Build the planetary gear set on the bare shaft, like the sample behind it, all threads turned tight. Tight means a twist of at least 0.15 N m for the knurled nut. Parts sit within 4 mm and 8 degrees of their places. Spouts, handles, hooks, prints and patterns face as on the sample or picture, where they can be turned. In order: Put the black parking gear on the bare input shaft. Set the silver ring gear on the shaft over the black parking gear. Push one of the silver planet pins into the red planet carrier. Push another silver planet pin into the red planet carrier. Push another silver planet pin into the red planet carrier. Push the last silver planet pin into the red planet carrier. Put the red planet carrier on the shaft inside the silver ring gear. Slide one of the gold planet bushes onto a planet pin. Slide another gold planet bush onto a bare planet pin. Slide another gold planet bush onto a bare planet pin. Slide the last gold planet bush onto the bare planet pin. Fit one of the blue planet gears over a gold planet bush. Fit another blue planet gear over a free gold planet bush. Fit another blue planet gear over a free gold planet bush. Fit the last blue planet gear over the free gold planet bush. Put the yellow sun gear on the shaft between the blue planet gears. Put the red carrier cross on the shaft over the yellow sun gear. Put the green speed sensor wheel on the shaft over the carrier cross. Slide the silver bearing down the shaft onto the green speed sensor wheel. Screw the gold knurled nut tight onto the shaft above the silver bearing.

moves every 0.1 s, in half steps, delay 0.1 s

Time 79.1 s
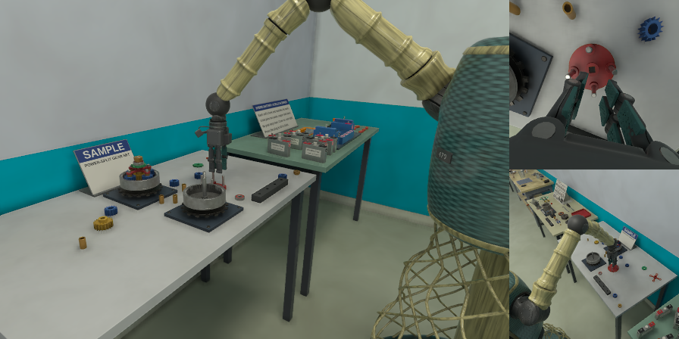C519 R470599540500600500528500596031e549451524

R485500495500466500500
R485504495500466500500
R485508495500466500500
R487508498500474500500
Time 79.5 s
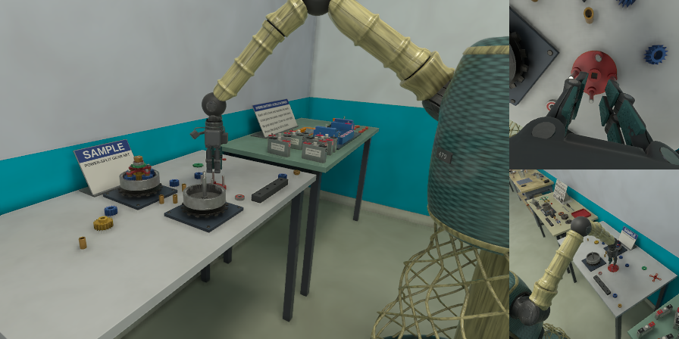C519 R466599539500600500502500600031e548453528

R492508498500484500500
R498506497
hold
hold
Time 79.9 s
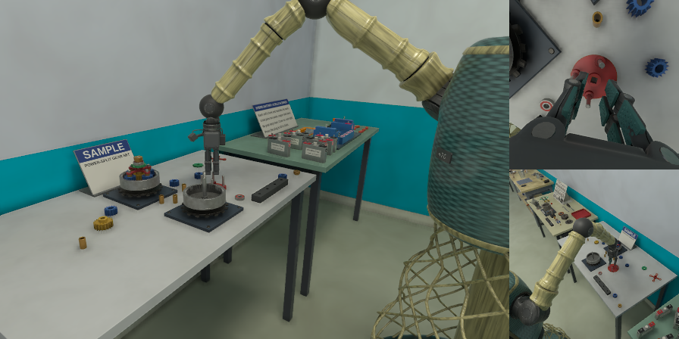C519 R465601538501600500492500600031e547455531

hold
R501508502
R503518501499500503500
R503536501
R503548501
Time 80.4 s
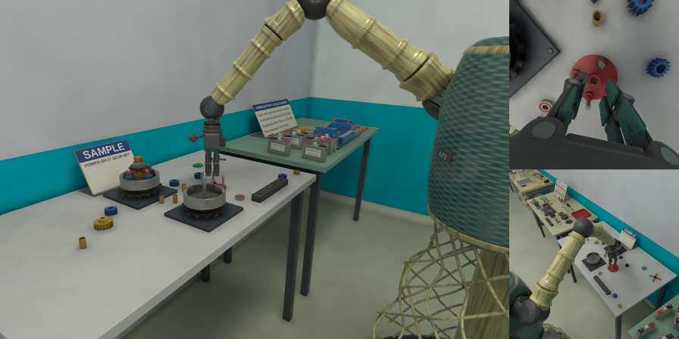C519 R465603539500600500492500600031e547456531

R502550499
R499544498
R500530500
R502520499
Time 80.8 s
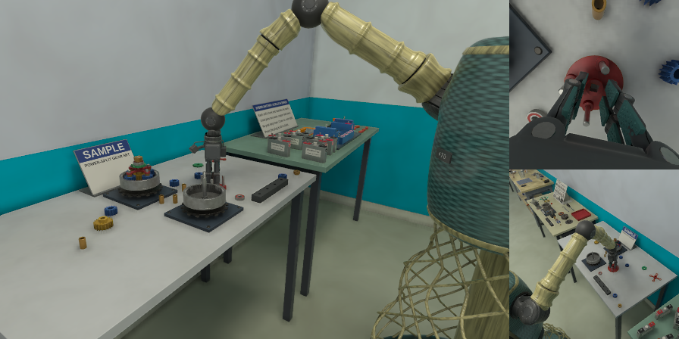C519 R465613539499600500492500600031e543463531

R499510498
hold
hold
R502498499500500500469
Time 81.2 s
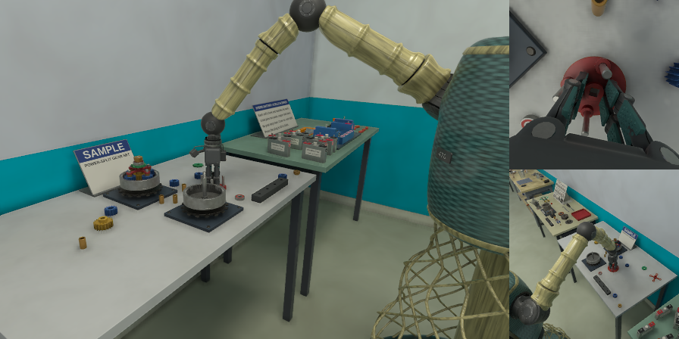C519 R465616539499600500492500600031e542465531

hold
hold
hold
hold
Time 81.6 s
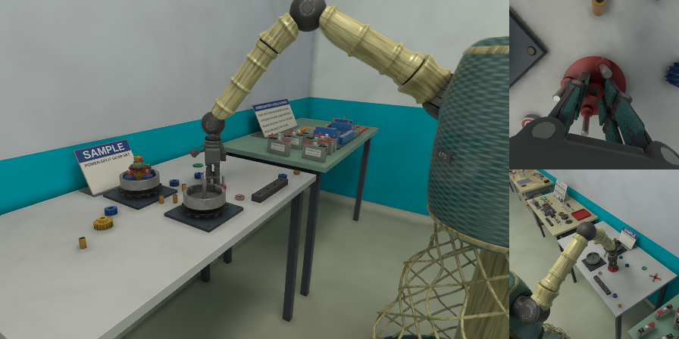C519 R465616539499600500492500600025e542465532

hold
R500490500
R502476499
R500450496500502500500
R501428490
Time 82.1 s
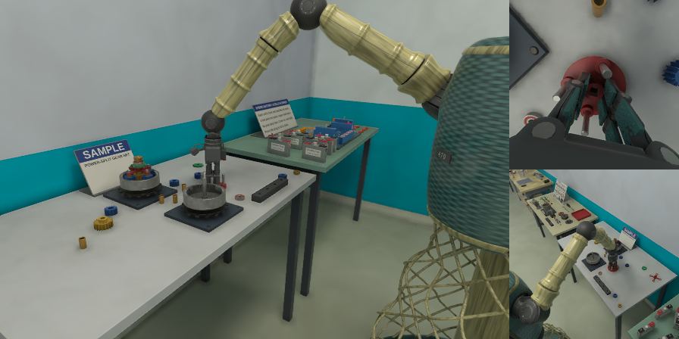C519 R465613539500600500492500600025e543463532

R503414482500506500500
R501410471500510500500
R501414460500514500500
R498420447500518500500
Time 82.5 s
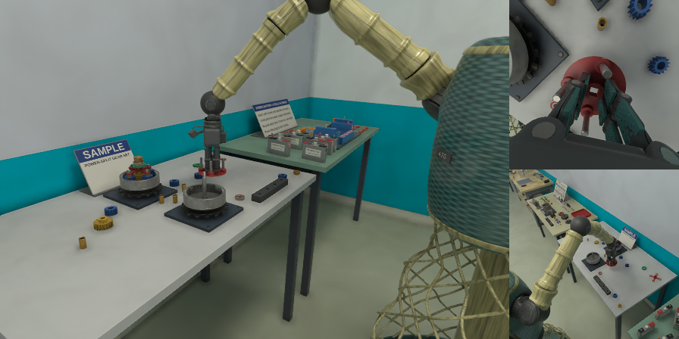C519 R465595534499600500498500600025e549452528

R499426434502522499500
R501432422499526498500
R501438410499530498500
R500446406500532500500
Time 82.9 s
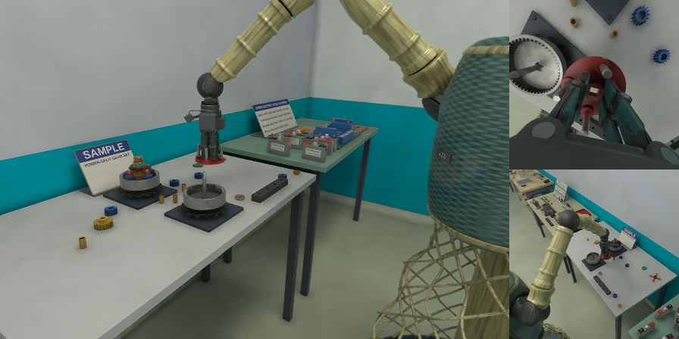C519 R465580519500600500516500599025e555442515

R500460401500532500500
R499472404500532500500
R498486417500528500500
R499498430500524500500
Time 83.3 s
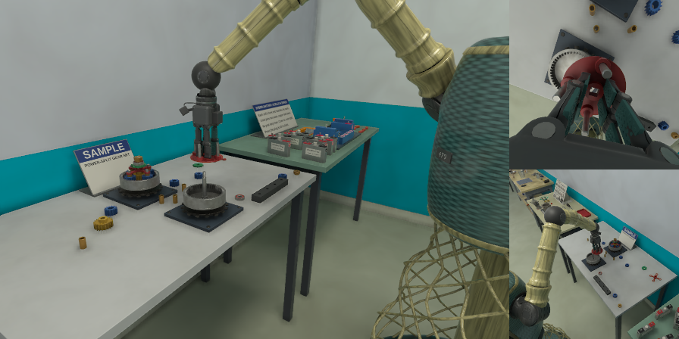C519 R465572498500600501539500592025e558438496

R501510448498518501500
R501514464498512501500
R501516478500508500500
R501516490
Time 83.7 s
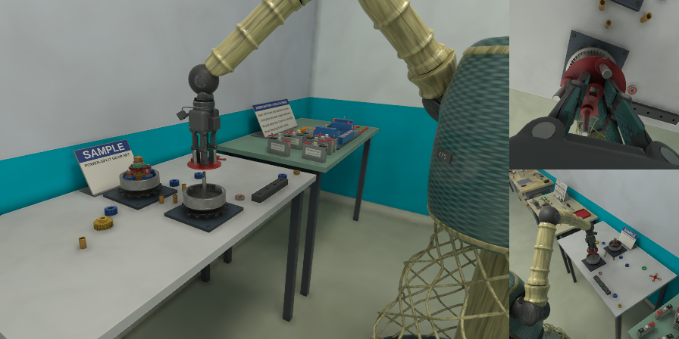C519 R465575488500600500551500586025e558439486

hold
R502500499
hold
hold
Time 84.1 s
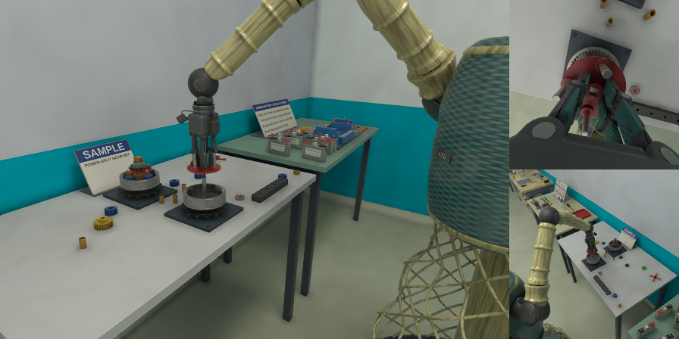C519 R465577487500600501551500586025e557441484

R502506499
R502514499
R502520499501500502500
R502522499
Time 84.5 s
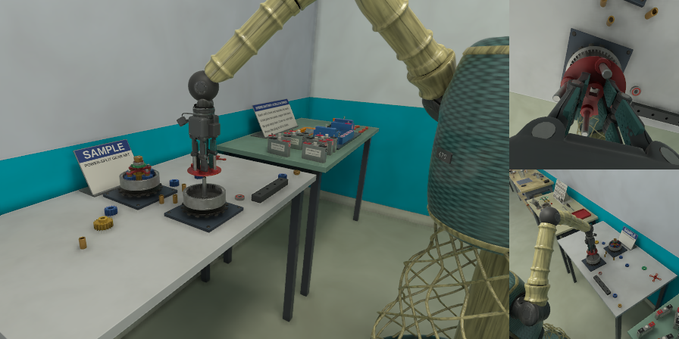C519 R466580487500600501551500586025e557442484

R502522499
R500524500
R500530500
R500538500
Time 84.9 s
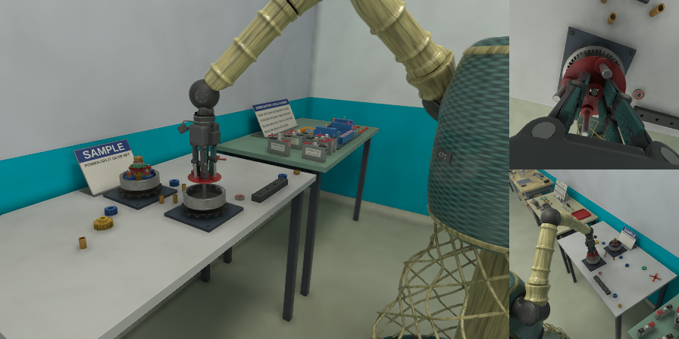C519 R466586487499600501551500586025e554444483

R501548497
R501550497
R502540499
R502522499
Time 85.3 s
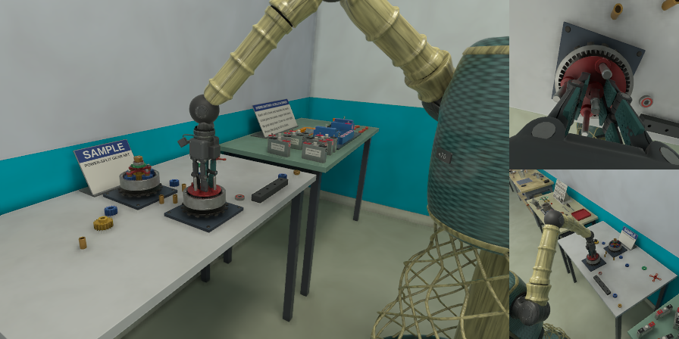C519 R466596487499600501551499586025e550450483

R502508499
hold
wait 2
R502500499
R502502499
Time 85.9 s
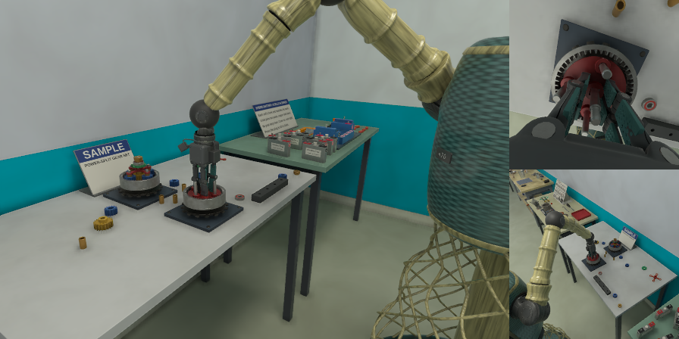C519 R466599487499600501551500586025e548452483

R502504499
R502506499
R502508499
R502508499
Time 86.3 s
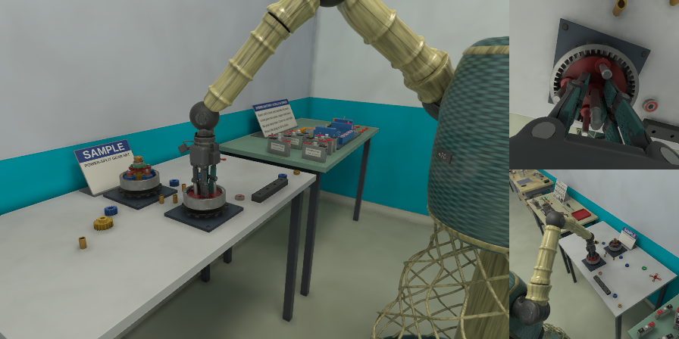C519 R466600487499600501551500586025e548453483

R502506499
R502508499
R502506499
R502504499
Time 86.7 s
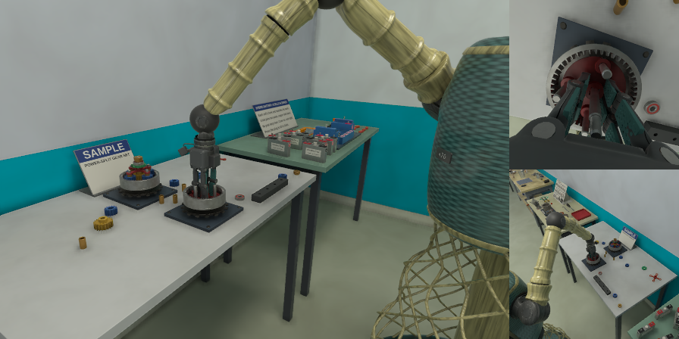C519 R466603487499600501551499586025e547455483

hold
hold
R502502499500500500510
R502502499500500500506
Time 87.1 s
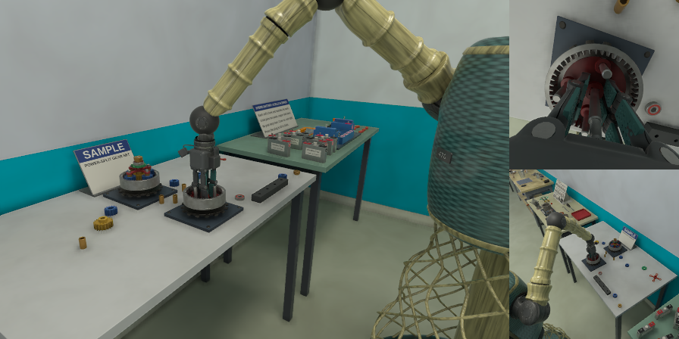C519 R466603487499600501551500586026e546455483

hold
hold
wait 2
R500490500
R500476500
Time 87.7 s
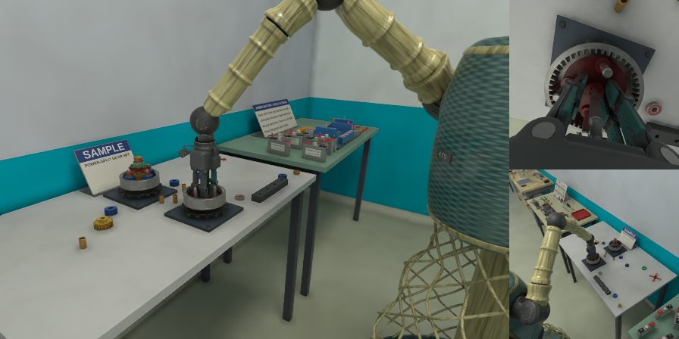C519 R466604487499600501551500586031e546455483

R502456499
R502438499
R500424500
R500418500
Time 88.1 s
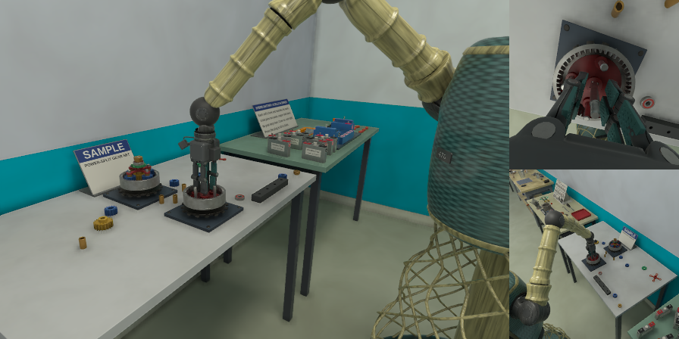C519 R466595487499600501551500586031e550450483

R500426500
R498438501
R490454504499496498500
R484466508499490498500
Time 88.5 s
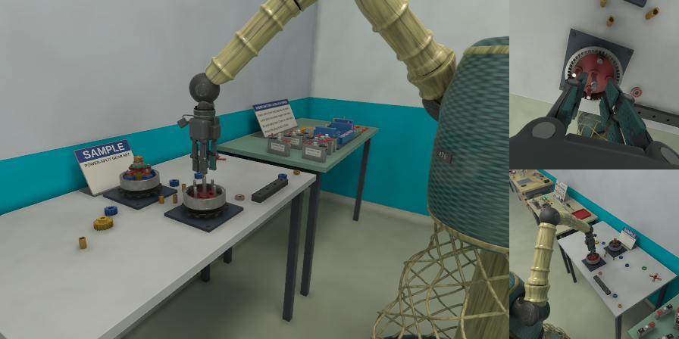C519 R466579487499600501551500586031e557441484

R478480514500486500500
R470490516500480500500
R460502522500474500500
R449512527500468500500
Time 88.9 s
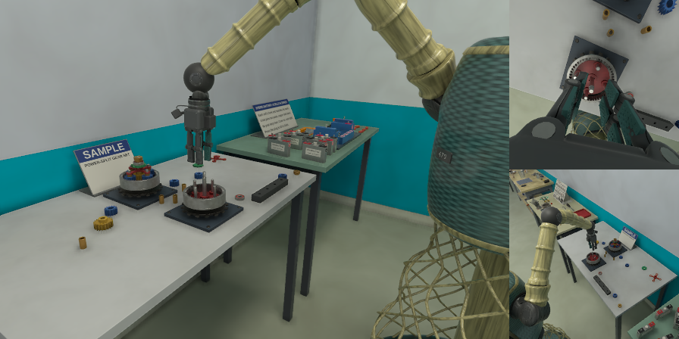C519 R461574489499600501542500591031e556441488

R443524530499466498500
R443534533501464497500
R443544533500464500500
R442552529499464503500
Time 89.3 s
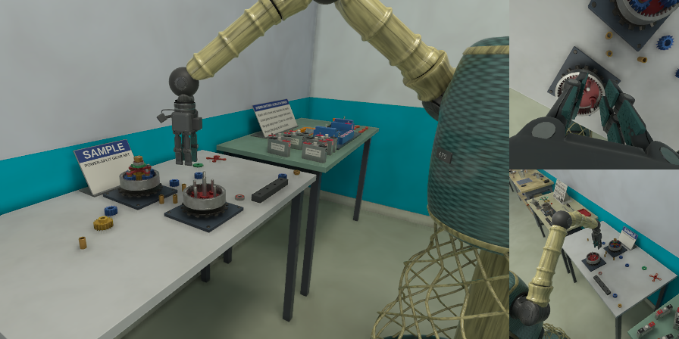C519 R449578496501600500517500599031e547451498

R445560529501466502500
R451566528500470500500
R464566518500478500500
R477560512499484503500
